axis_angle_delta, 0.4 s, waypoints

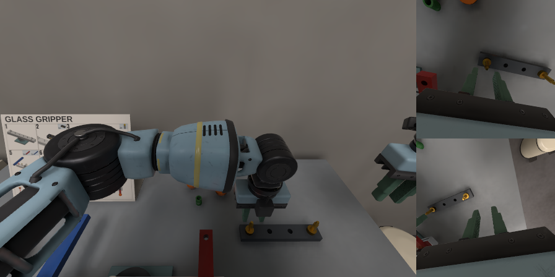R 400 -387 220, 0 0 -100, -15 -99 0, 25. L 413 -118 108, -1 1 -100, 0 -100 -1, 32. Base. Camera 186 -1 537, 79 0 -61, 0 -100 0

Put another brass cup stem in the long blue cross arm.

right position: 0.0 0.2 0.0; rotation: -0.89 -0.44 -0.10 0.2
left position: 0.3 -0.2 -5.8; rotation: -0.97 -0.24 -0.03 0.8
base: 0.0 0.0 0.0
